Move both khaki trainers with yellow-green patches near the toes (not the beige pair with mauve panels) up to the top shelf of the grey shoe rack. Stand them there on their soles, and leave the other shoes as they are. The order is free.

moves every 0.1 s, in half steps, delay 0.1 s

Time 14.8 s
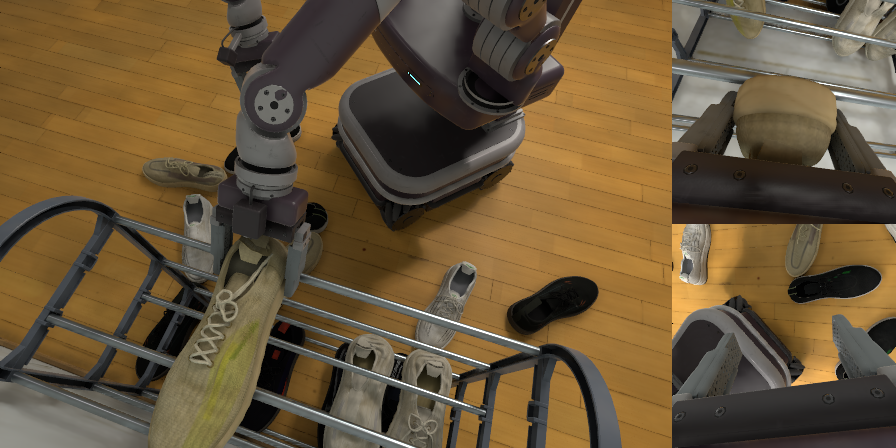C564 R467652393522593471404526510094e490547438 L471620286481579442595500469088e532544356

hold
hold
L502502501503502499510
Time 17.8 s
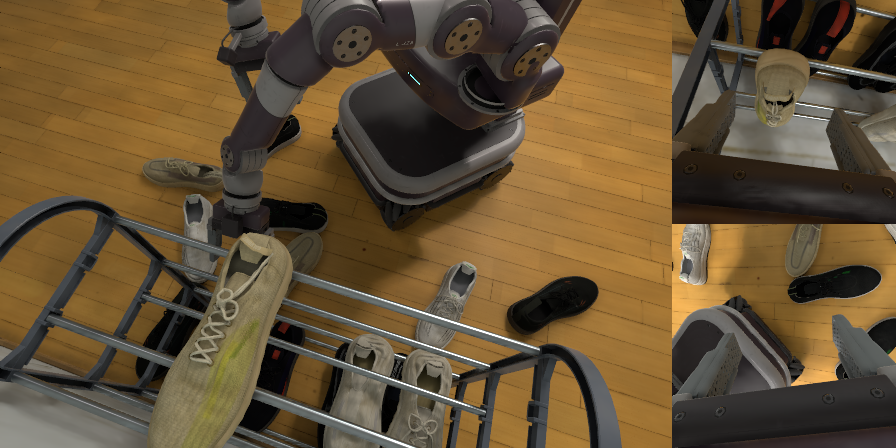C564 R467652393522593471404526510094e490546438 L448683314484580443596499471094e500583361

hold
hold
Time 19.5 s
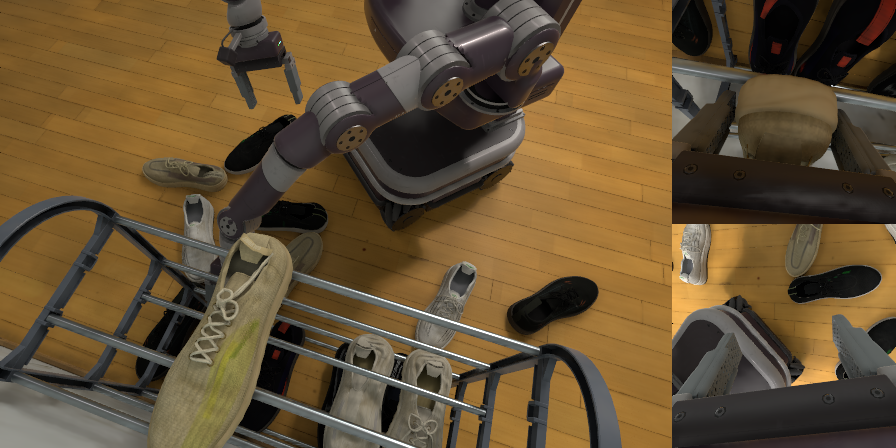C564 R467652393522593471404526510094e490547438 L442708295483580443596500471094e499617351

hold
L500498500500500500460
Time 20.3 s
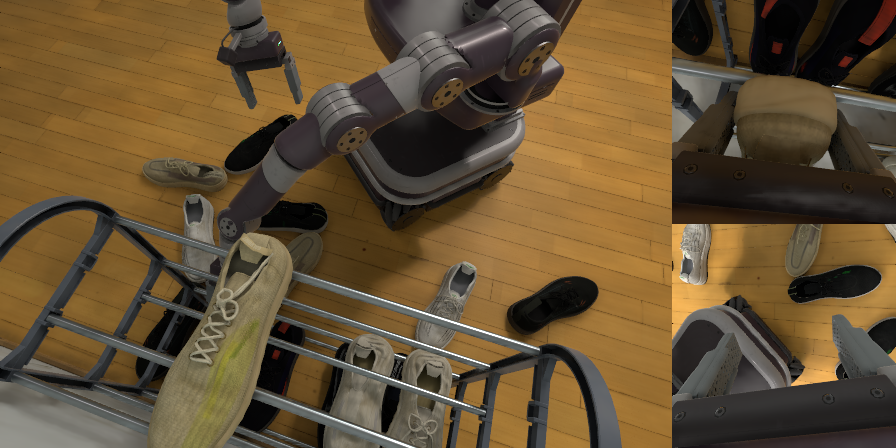C564 R467652393522593471404526510094e490547438 L442708295483580442596500471087e500617351

L504482508
L505468511
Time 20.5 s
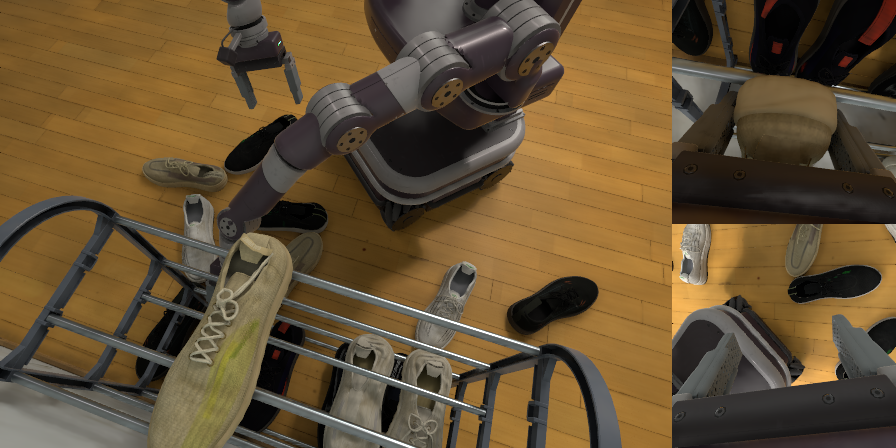C564 R467652393522593471404526510094e490547438 L442708295483580442596500471087e500617351

L503460514
L504464512
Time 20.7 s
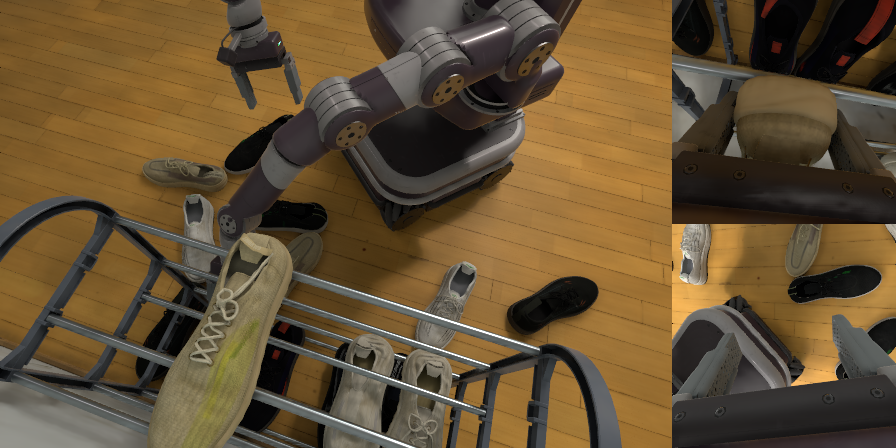C564 R467652393522593471404526510094e490547438 L442705296483580443596500471087e499610351

L503476507
hold
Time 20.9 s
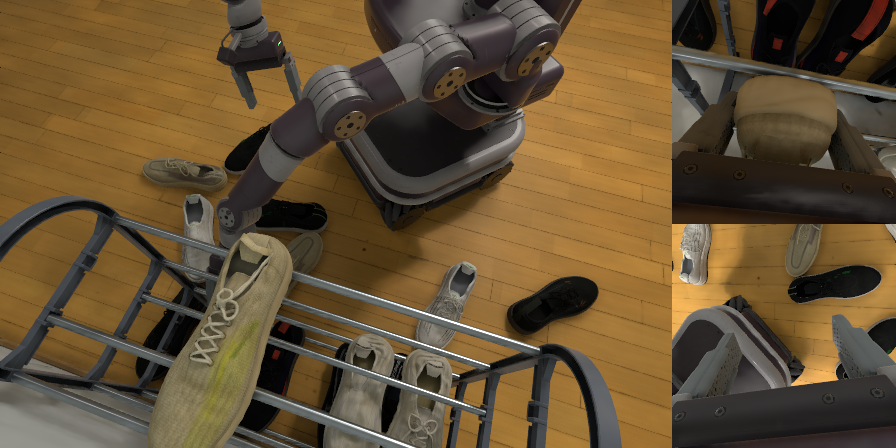C564 R467652393522593471404526510094e490547438 L443702297483580443596500471087e499607352

hold
hold
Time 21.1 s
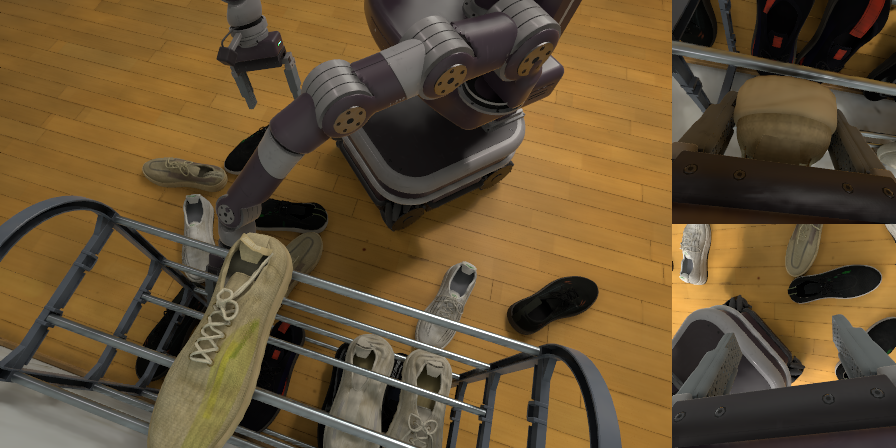C564 R467652393522593471404526510094e490547438 L443701297483580443596500471087e499607352

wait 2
L497494501
hold
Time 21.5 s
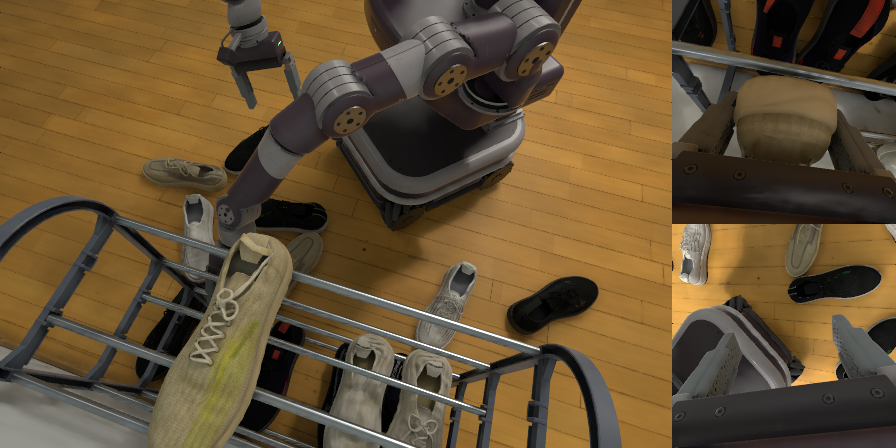C564 R467652393522593471404526510094e490546438 L443701297483580443596500471087e499607352

hold
hold
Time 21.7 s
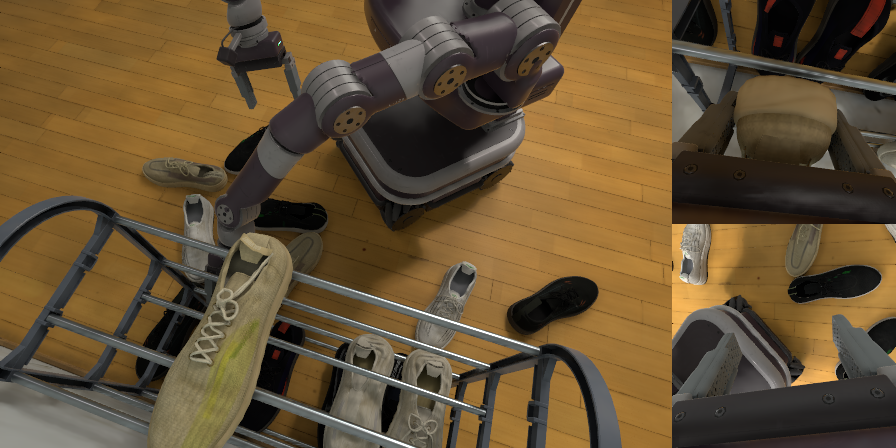C564 R467652393522593471404526510094e490546438 L443701298483580443596500471087e499607352

L515490520
L532484542503500499500
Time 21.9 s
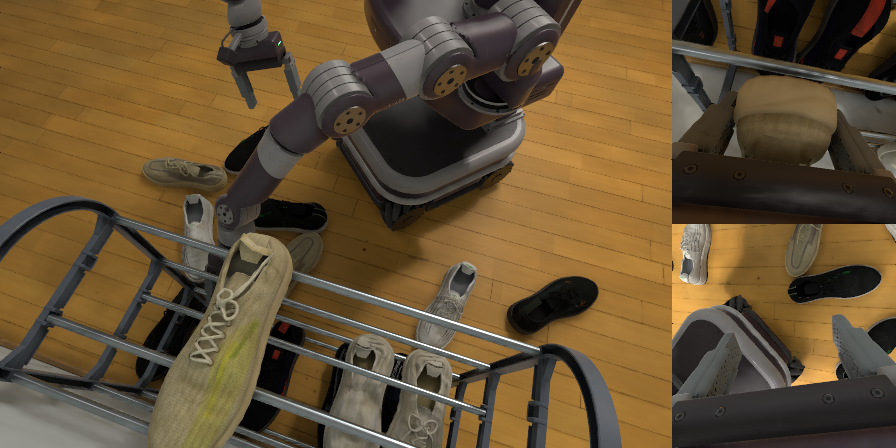C564 R467652393522593471404526510094e490547438 L444701299483580443596500471087e499605352

L550476564507500497500
L561474577508500496500
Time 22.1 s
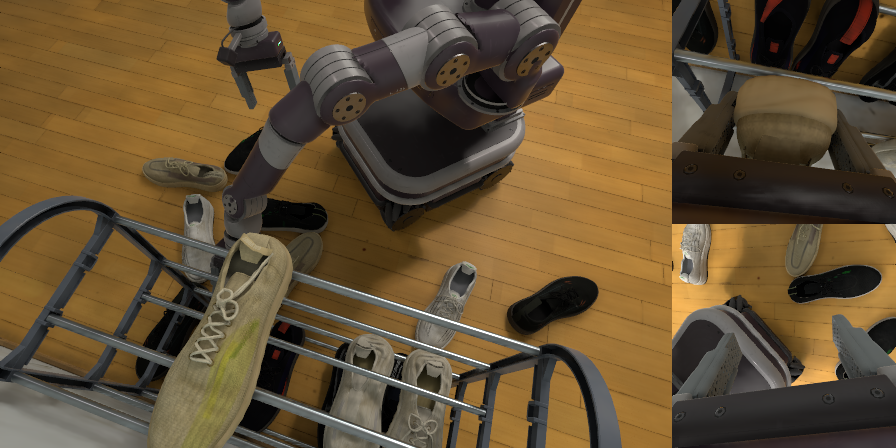C564 R467652393522593471404526510094e490547438 L447699303483581444596500471087e499602353

L570470585508502496500
L573466587508502496500
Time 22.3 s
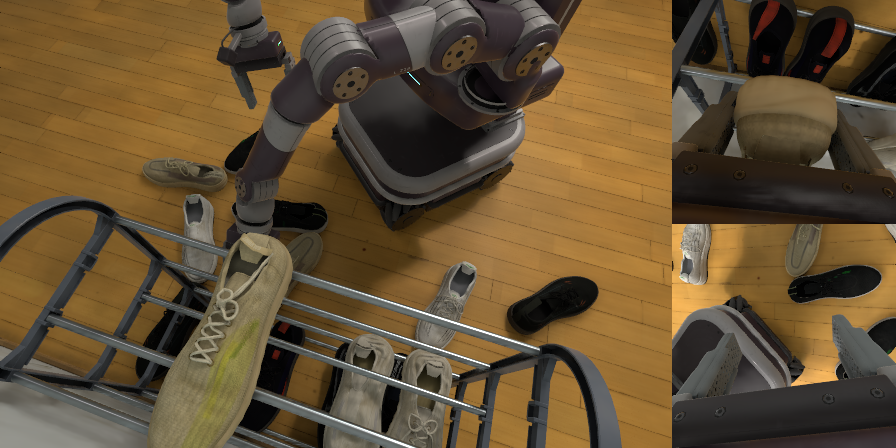C564 R467652393522593471404526510094e490547438 L455696314483584448595500470087e500589358

L576462584508502496500
Re500500500 L576460584508502496500e518426537
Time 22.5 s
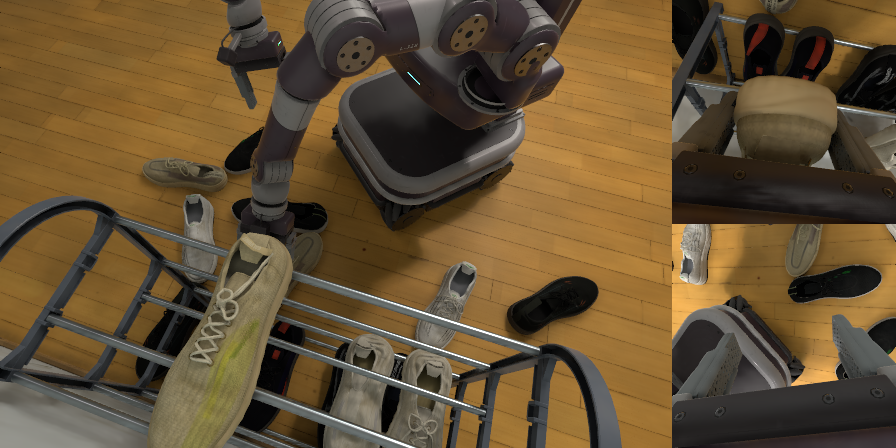C564 R467652393522593471404526510094e490547438 L463692323484585450595500469087e502581362

L575456581507504497500
L573452580505504496500
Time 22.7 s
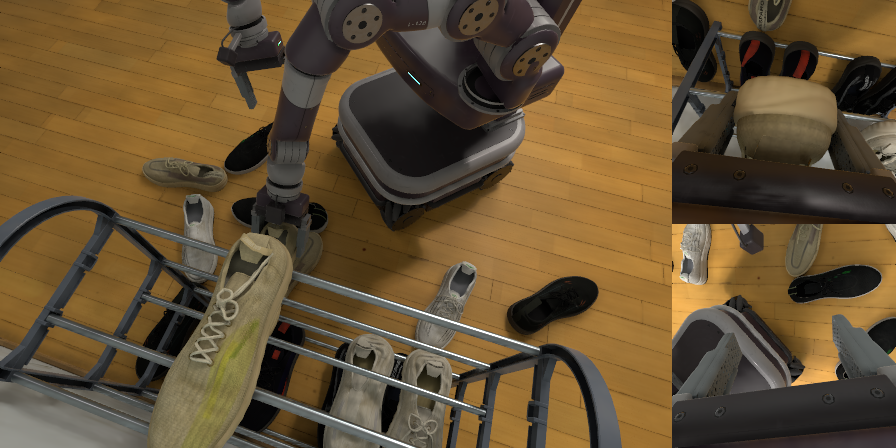C564 R467652393522593471404526510094e490547438 L470688331484587453595500468087e504573366

L572450579505504496500
L568444577504504498500
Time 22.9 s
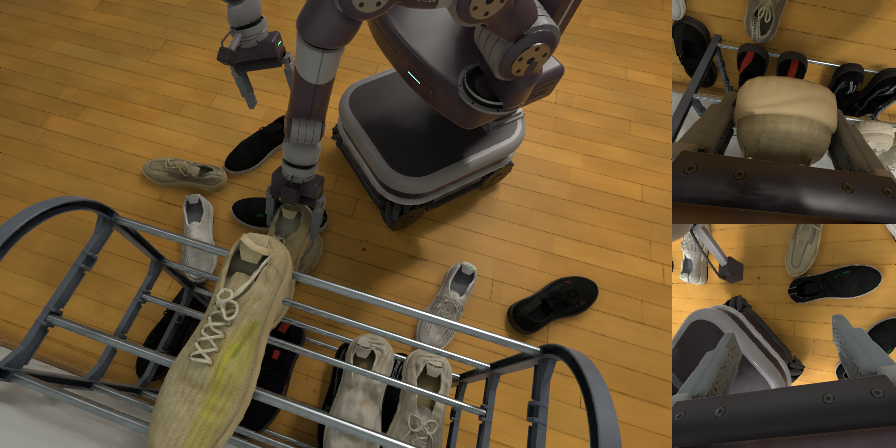C564 R467652393522593471404526510094e490547438 L477683339484588455594500466087e508566371

L562436575501504498500
L555428572498506499500
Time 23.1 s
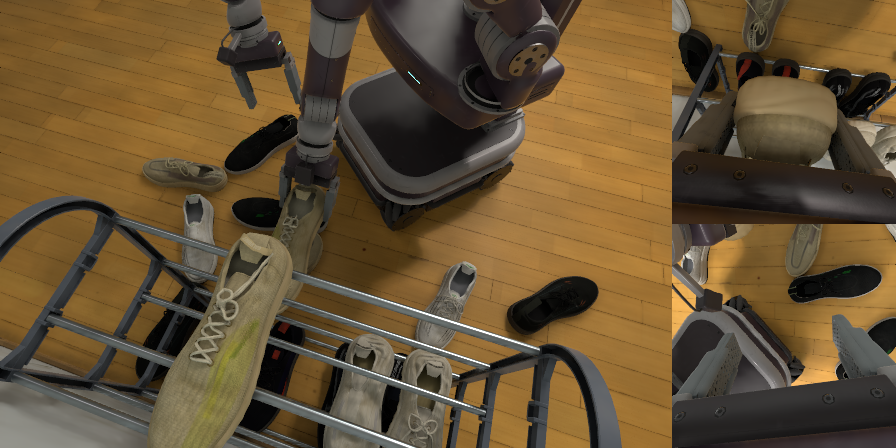C564 R467652393522593471404526510094e490547438 L482678345483588456594500465087e511563373

L540418565494506501500
L524406553489504505500
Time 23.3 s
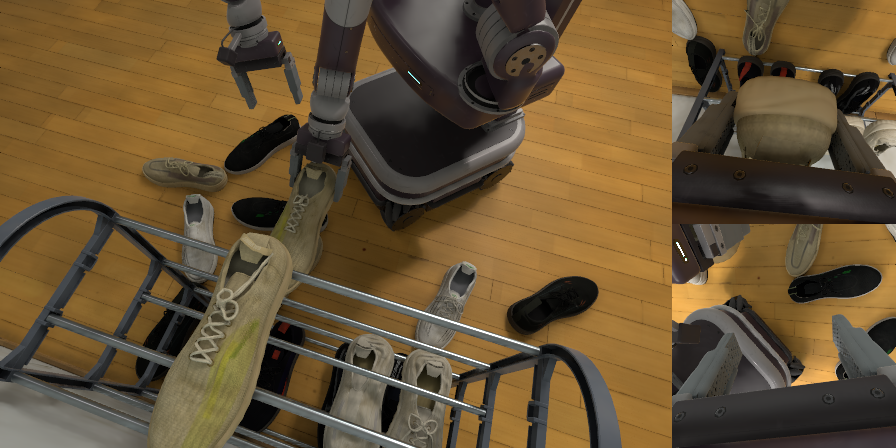C564 R467652393522593471404526510094e490547438 L488668354482587455593500463087e519551382

L506394541485502504500
L491388528484502506500
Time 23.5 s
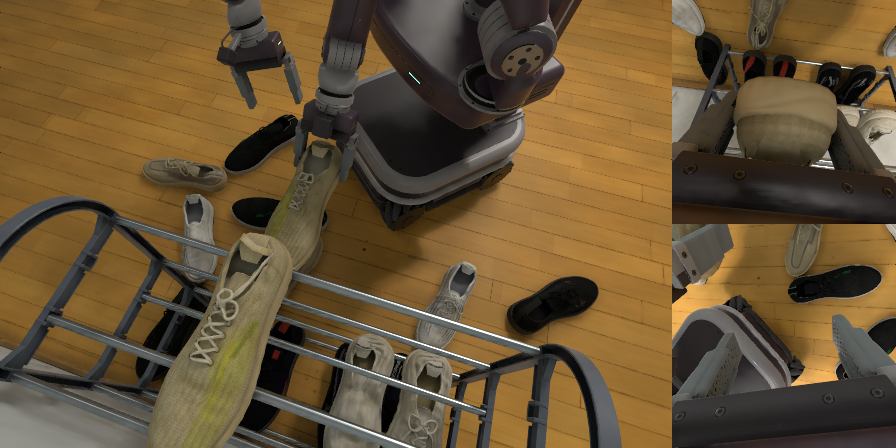C564 R467652393522593471404526510094e490547438 L489657359480584451593500462087e526544387

L479388517484502506500
L469388506487500505500
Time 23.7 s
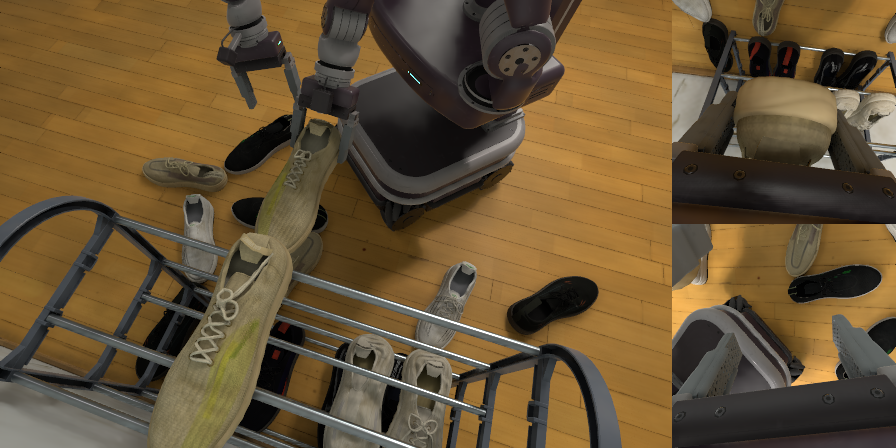C564 R467652393522593471404526510094e490547438 L488649361478582448592501462087e530541388

L461390493488498504500
L452394481489498505500
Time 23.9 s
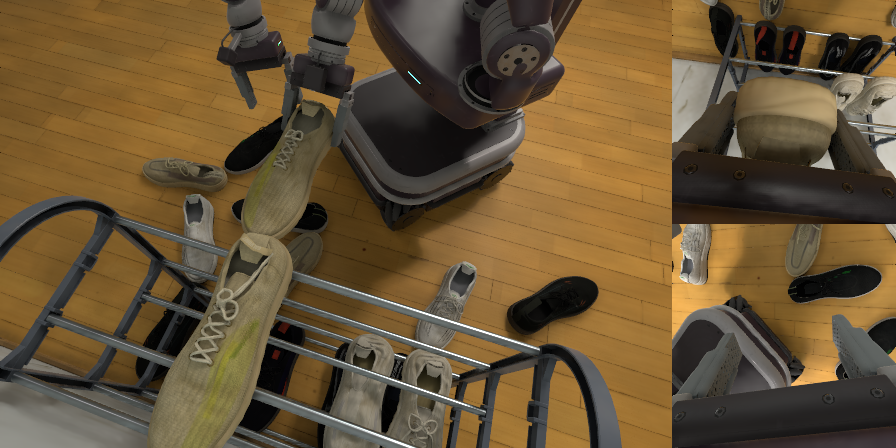C564 R467652393522593471404526510094e490547438 L483635360476579443592500462087e539534389

L442406465491498503500
L438420449494496501500
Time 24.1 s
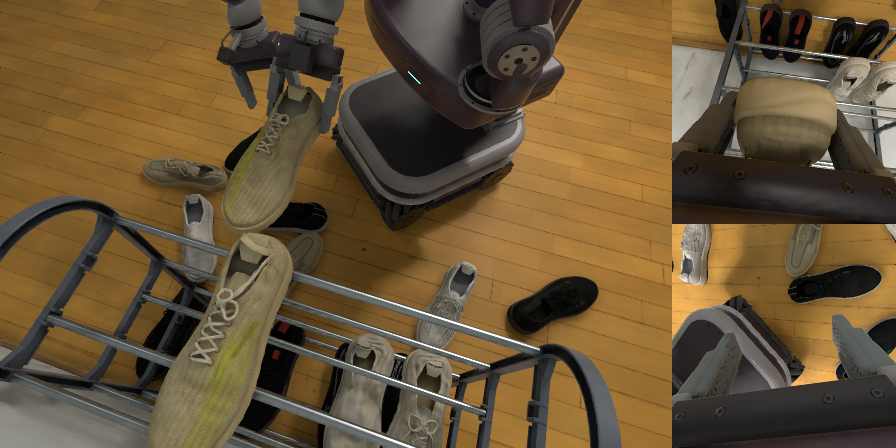C564 R467652393522593471404526510094e490547438 L479627358476578442593501462087e541533388

L435438433497496501500
L434452420499496502500
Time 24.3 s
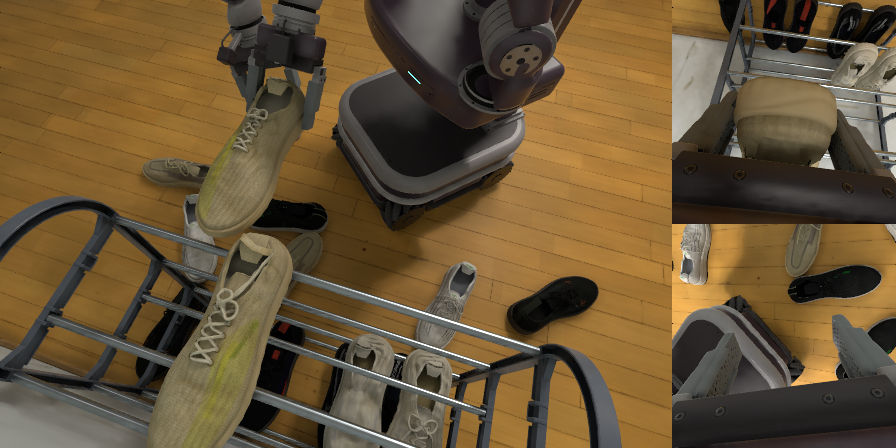C564 R467652393522593471404526510094e490547438 L472620352477577441593500464087e541533386

L435466411499496502500
L437474408500496500500
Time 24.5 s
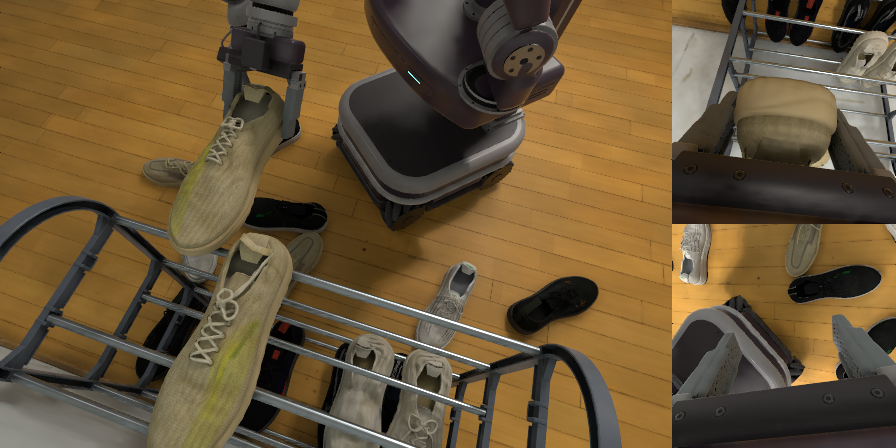C564 R467652393522593471404526510094e490547438 L464615341479578441594500465087e536535381

L440482405500496500500
L444490402500496500500
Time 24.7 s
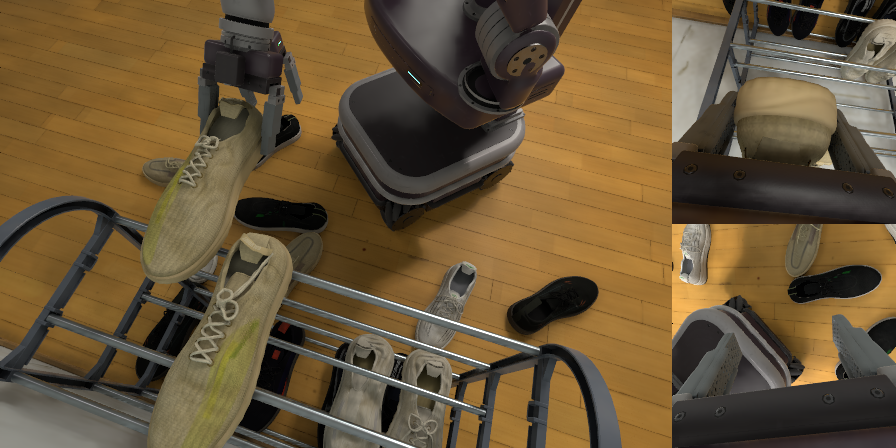C564 R467652393522593471404526510094e490547438 L459614334480579442594499466087e533537379

L447494400499498502500
L449496399499498502500
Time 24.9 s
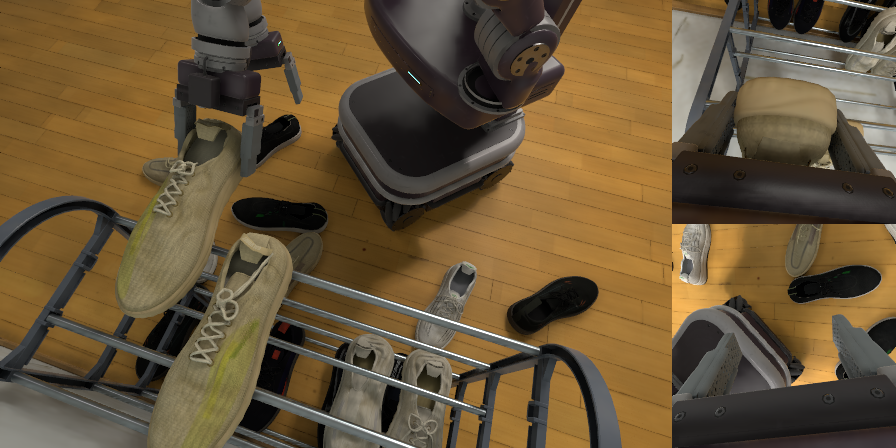C564 R467652393522593471404526510094e490547438 L452613321481580443595499468087e525543372

L450500397
L456506399498498503500
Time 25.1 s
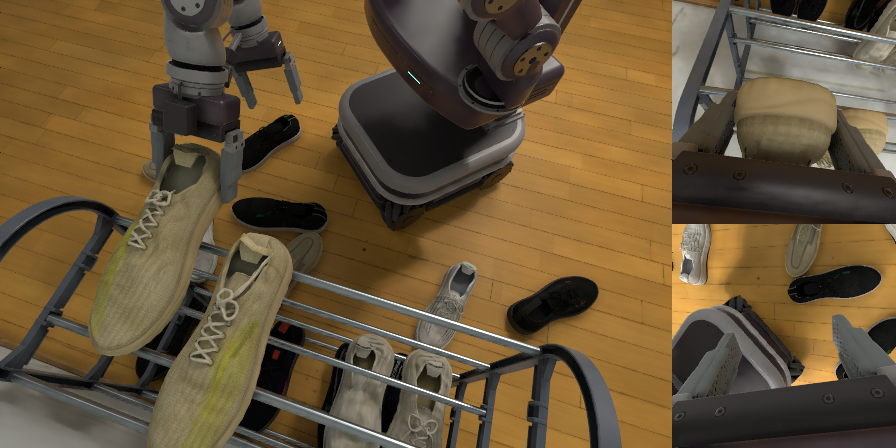C564 R467652393522593471404526510094e490547438 L447613310482580443595499469087e520548366

L466516413498500503500
L476524432
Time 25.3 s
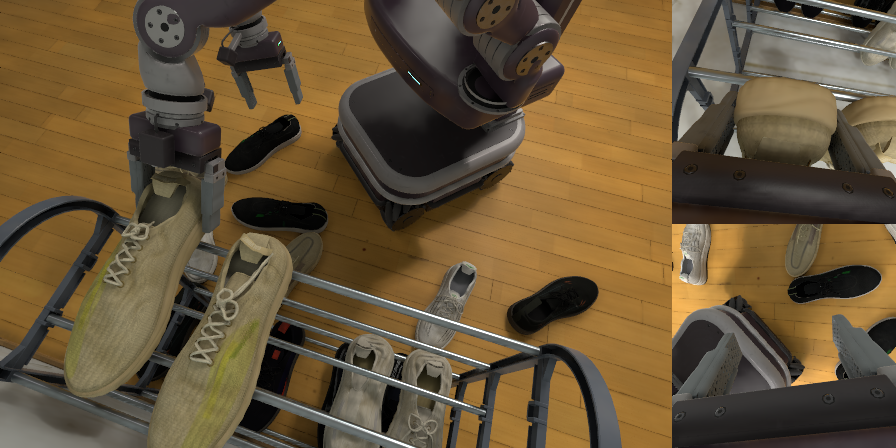C564 R467652393522593471404526510094e490547438 L443615301482581444595500469087e515555361

L487528459
L494526484
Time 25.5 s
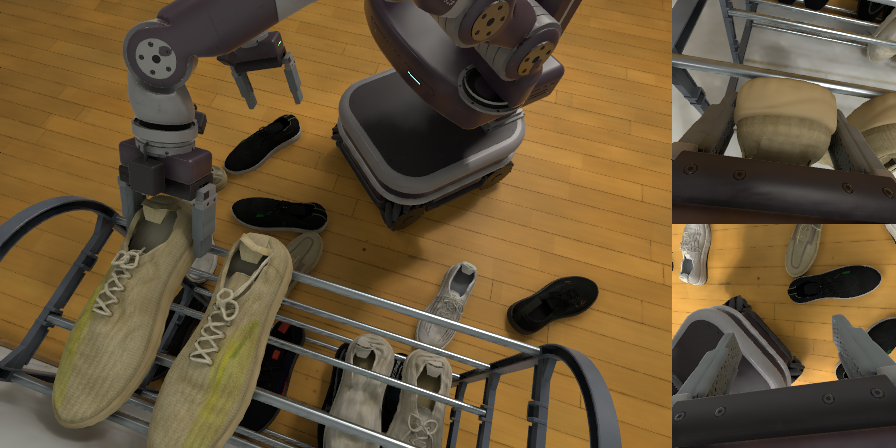C564 R467652393522593471404526510094e490547438 L441618296482580443595500469087e513559358

L499514497
hold
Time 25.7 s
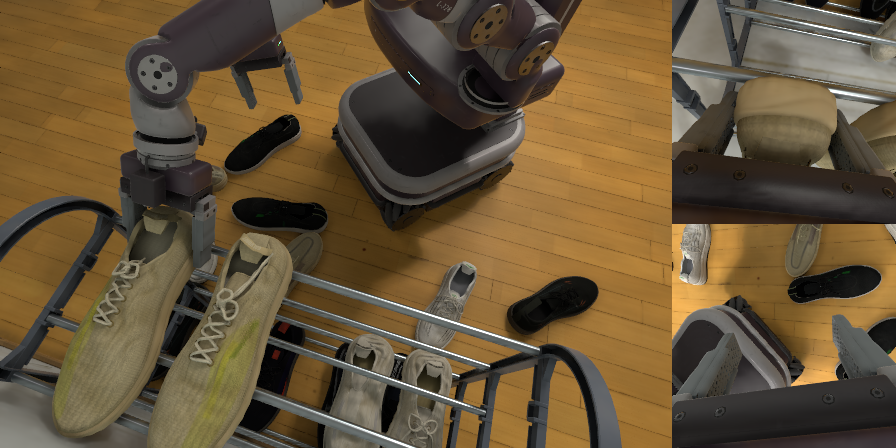C564 R467652393522593471404526510094e490546438 L441620295481579442595500469087e513559357

hold
L501502503504500501510
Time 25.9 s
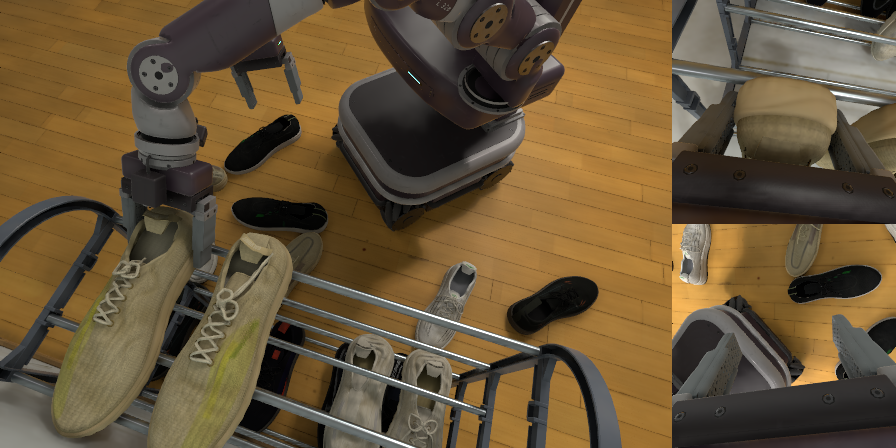C564 R467652393522593471404526510094e490547438 L441620295481579442595500469087e513559358

hold
L502500501
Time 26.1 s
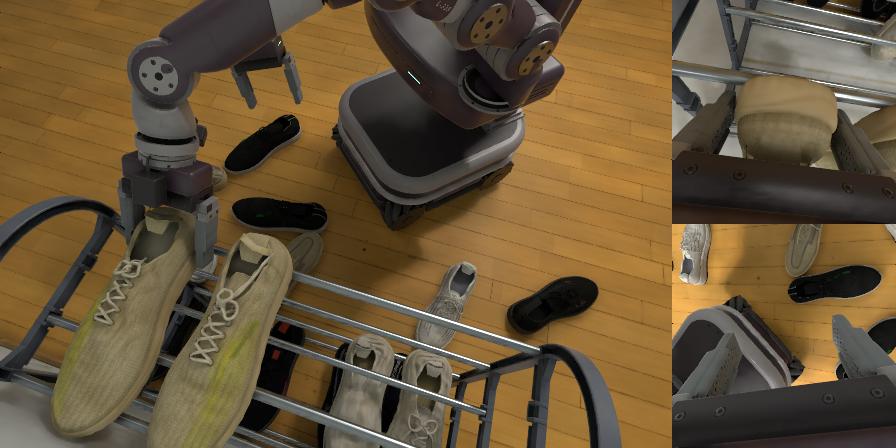C564 R467652393522593471404526510094e490547438 L441620295481580443595500469094e513559358

L502498501500500500500
hold
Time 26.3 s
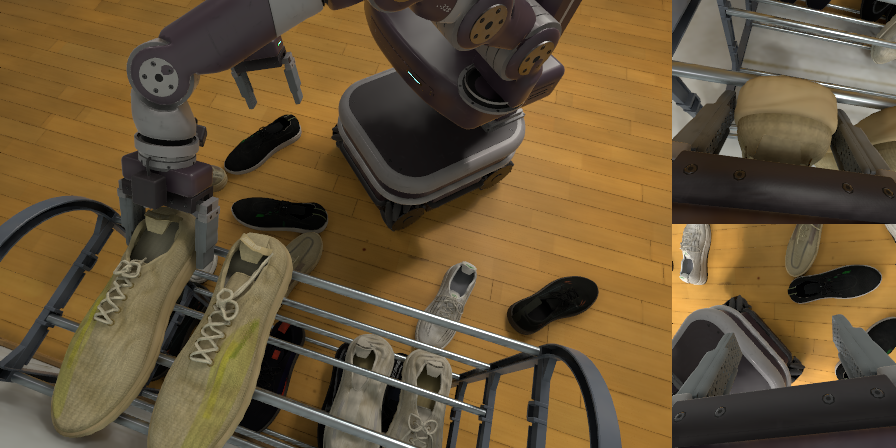C564 R467652393522593471404526510094e490547438 L441621296481580443595500469094e513559357

L502498501
L503496502
L505484511
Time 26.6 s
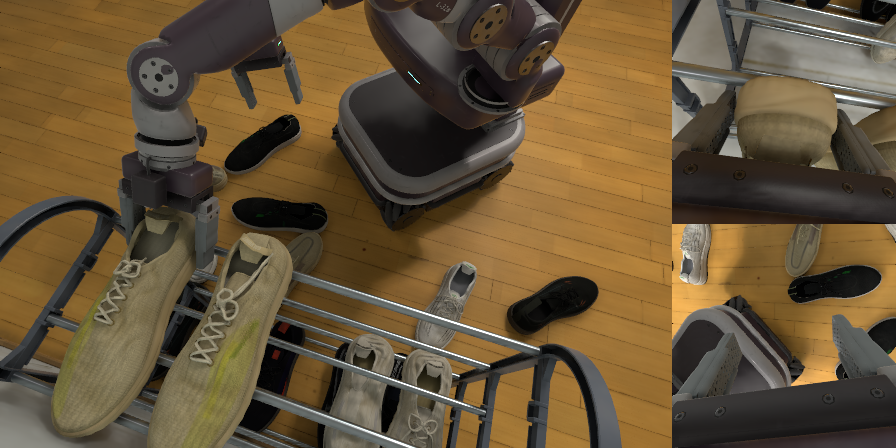C564 R467652393522593471404526510094e490547438 L441621296481580443595500469094e513559357

L508466523
L513446538
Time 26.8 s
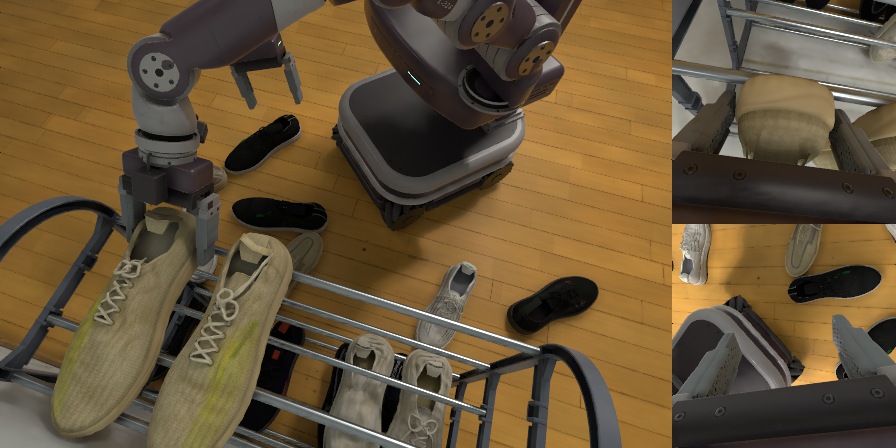C564 R467652393522593471404526510094e490547438 L442618298481580443595500469094e514557359

L516434547
L517426553
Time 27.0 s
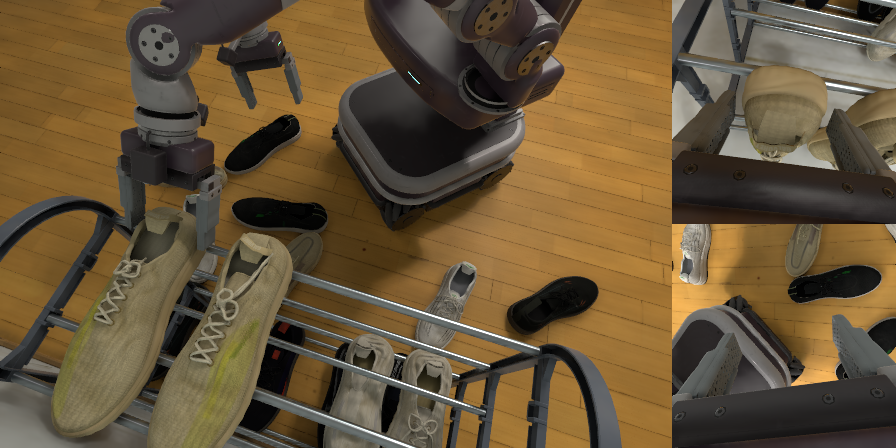C564 R467652393522593471404526510094e490547438 L443613301481580443595500469094e515555360

L518422554
L517424553
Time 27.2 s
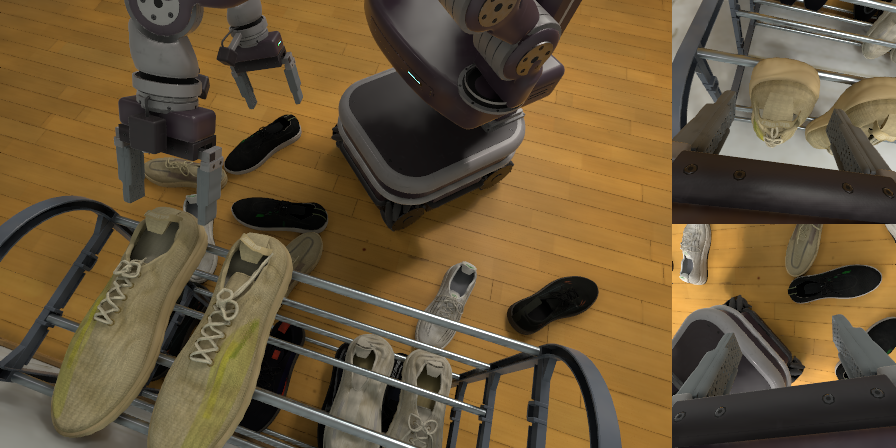C564 R467652393522593471404526510094e490547438 L445603308481580443595500469094e520548365

L516432547
L514448536
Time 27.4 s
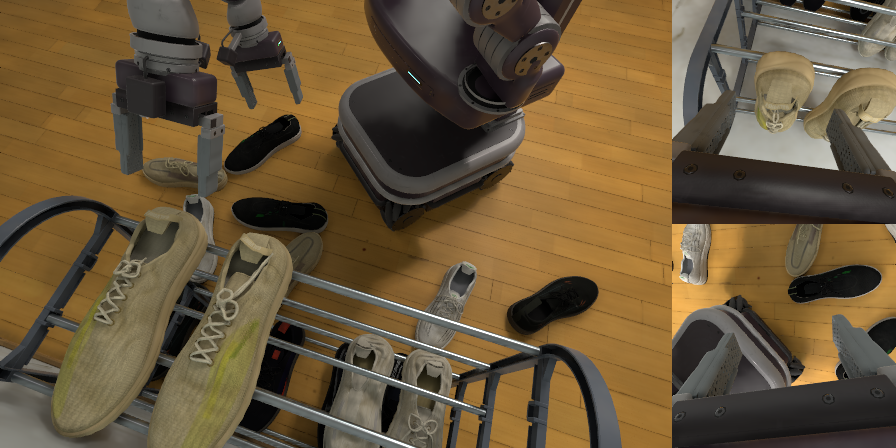C564 R467652393522593471404526510094e490547438 L446598312481580443595500469094e521546367

L509464526
L505480513
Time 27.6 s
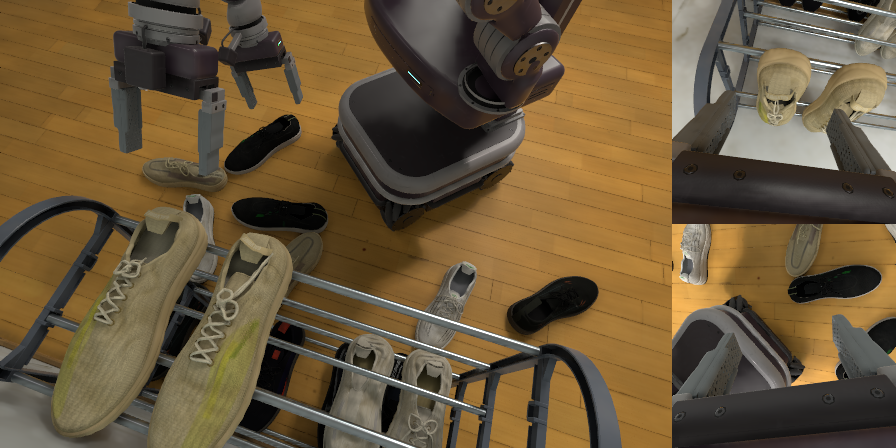C564 R467652393522593471404526510094e490547438 L447593315481580443595500469094e524544369

hold
L502498501
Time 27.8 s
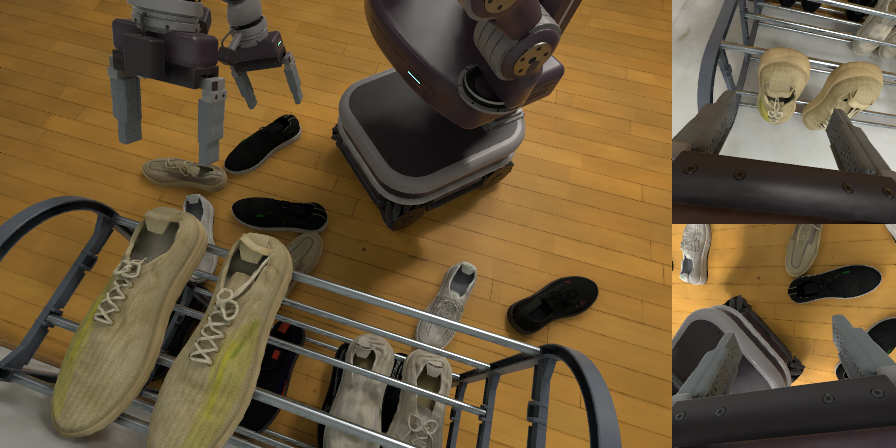C564 R467652393522593471404526510094e490547438 L448592316481580443595500469094e524543370

hold
hold
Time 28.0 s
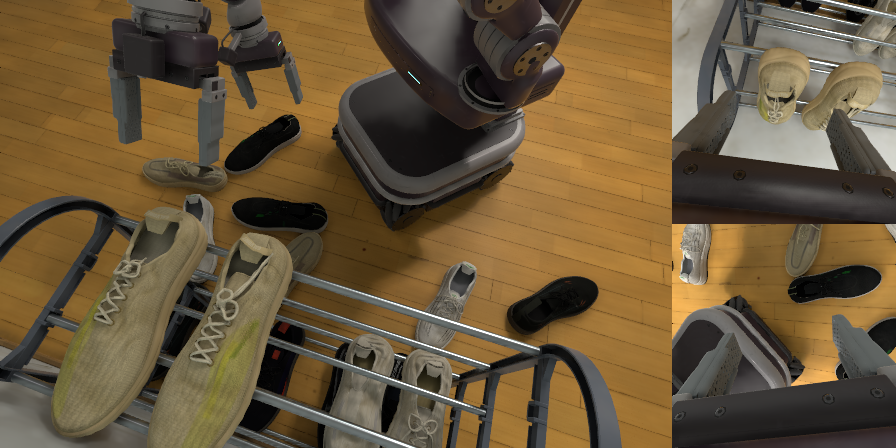C564 R467652393522593471404526510094e490547438 L448592316481580443595500469094e524543370

hold
hold
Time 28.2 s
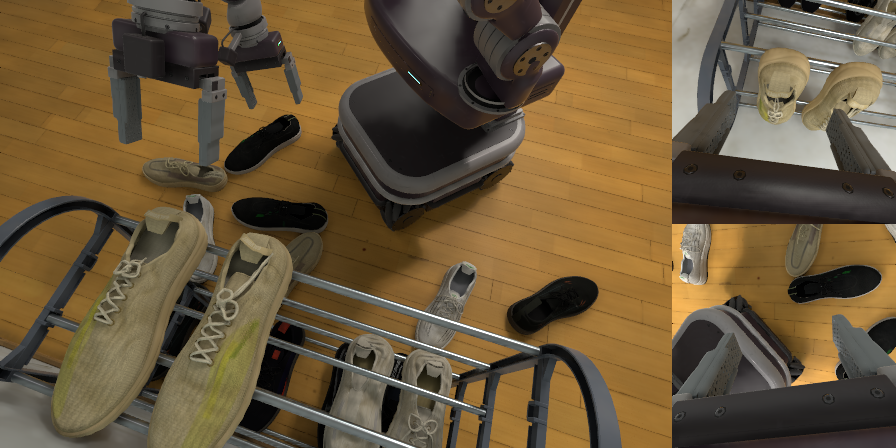C564 R467652393522593471404526510094e490547438 L448592316481580443595500469094e524543370

hold
L502498501
